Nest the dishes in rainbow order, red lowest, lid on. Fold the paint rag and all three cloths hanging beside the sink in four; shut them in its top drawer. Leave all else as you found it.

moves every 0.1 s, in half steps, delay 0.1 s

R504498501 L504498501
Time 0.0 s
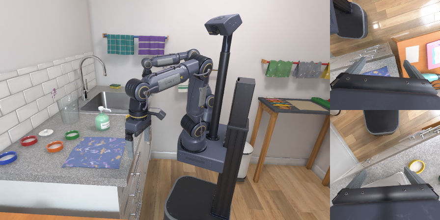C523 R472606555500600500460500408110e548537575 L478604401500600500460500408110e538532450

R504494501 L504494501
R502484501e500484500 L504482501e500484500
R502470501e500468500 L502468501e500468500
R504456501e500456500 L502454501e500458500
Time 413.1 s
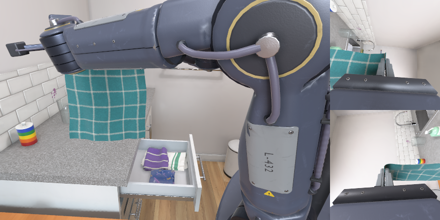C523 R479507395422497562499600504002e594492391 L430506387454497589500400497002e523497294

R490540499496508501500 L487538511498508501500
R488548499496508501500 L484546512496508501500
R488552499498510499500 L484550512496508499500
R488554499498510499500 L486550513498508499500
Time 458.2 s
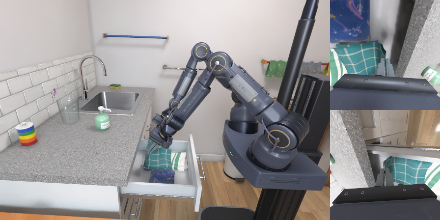C523 R486643486448584485585552496003e548523508 L485644453449584520415448503003e556528438

R526520497498500491500 L526524497500502492500
R526518497498500491500 L526522497500500492500
R525518499500500492500 L525522499500500492500
R523516498500500492500 L524518496500500492500
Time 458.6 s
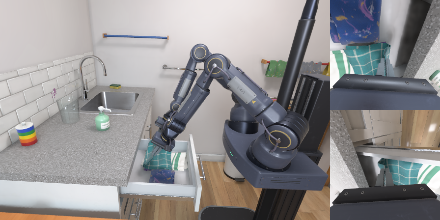C523 R491648486453587484588547496003e547525508 L490649453454587519412453504003e554529436

R522516496500500494500 L524518496500500492500
R522514496500500494500 L521516498500500494500
R521514498500500494500 L521518498499500496500
R521514500500500494500 L521518498500500494500
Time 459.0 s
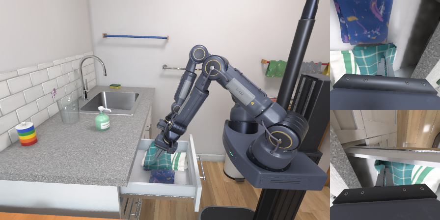C523 R495651485457589484590543496003e546526508 L494653453459589519410457504003e551530434

R521514500500500494500 L521516498500500494500
R520514497 L520514497499500496500
R518510497501500496500 L519512499501500496500
R511504499
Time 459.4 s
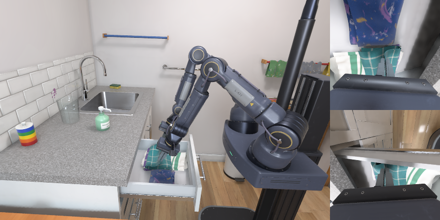C523 R500655485461591484592539496003e545528508 L498657452463591519408461504003e551532434

L505502497501500498500
hold
hold
hold
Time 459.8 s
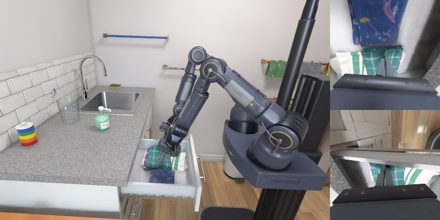C523 R501656485462591484593537496003e545528507 L499658452464591519407463504003e550532434

hold
R506500500 L507500498
R509502498500500500510 L509502498500500500510
R511502499500500500504 L511502499500500500506
R511500499500500500512 L511498499500500500513
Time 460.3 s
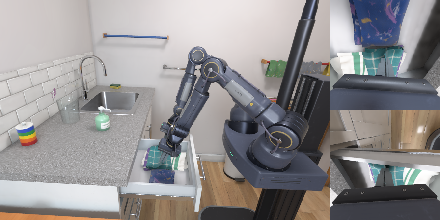C523 R502656485462591484593538496003e545528507 L500659452464591519407463504003e551532435

R511496499 L509494498
R509492496500500500514 L511490499499500502515
R511486497 L513486498
R513482499 L515484498500500500512
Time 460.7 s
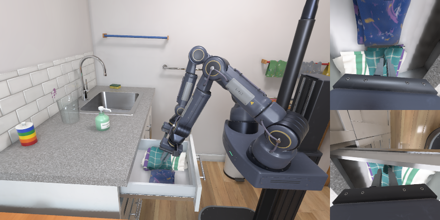C523 R504655485462591484593537496018e545527508 L502657452464591519407462504016e553532437

R515482498 L513482498
R516482496500500500505 L515482498
R517478499 L517478499
R521474500 L521476498500500500503
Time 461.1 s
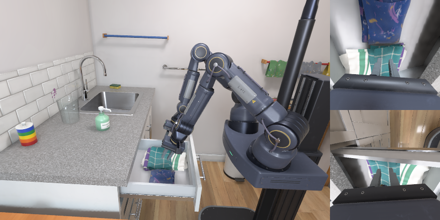C523 R506652485462591484593538496023e548524507 L505654452464591519407462504020e556528437

R520472497 L520472497
R520472497 L518470497
R515464498 L515462498
R513452498500500500503 L515452498
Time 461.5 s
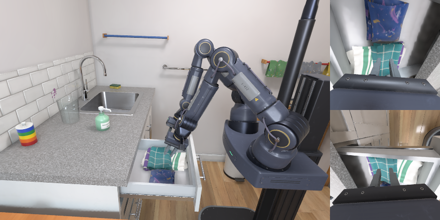C523 R510646485462591484593537496023e552519507 L508648452464591519407462504023e559523435

R513438498 L513440498
R513434498 L511436497
R511436499 L509438498
R511444499 L511446499500500500503e496474420
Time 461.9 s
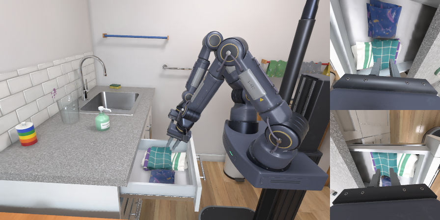C523 R512635485462591484592538496026e563509507 L510637452464591519407462504023e560513420

R507458498 L509462498e497484443
R505474497 L504476499e499492466
R502488501 L504488501e500496485
R502494501 Le499498496
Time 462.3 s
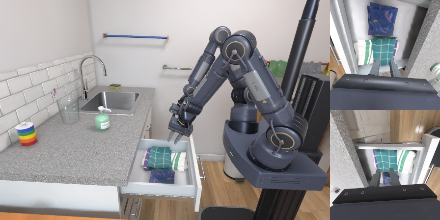C523 R514625485462591484593538496026e571503506 L512628452464591519407462504026e560509408

hold
hold
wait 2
L507500491500500500497
L513500483501500498495
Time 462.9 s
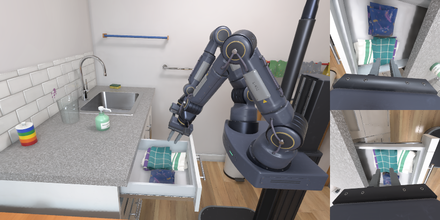C523 R514625485462591484593537496026e572503506 L512628452464591519407462504026e561508408

L524502474
L531502463501500496500
L541504451499500496495
L550506439500500494495
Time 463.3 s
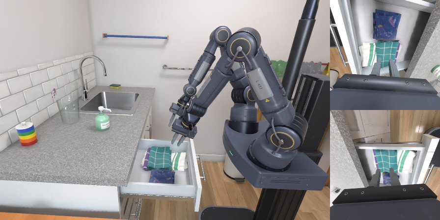C523 R514625485462591484593537496026e572503506 L517628445466592519407465504019e563507406

L556506435500500494495
L558506429500500494495
L559508432498500493496
L558508435498500493497
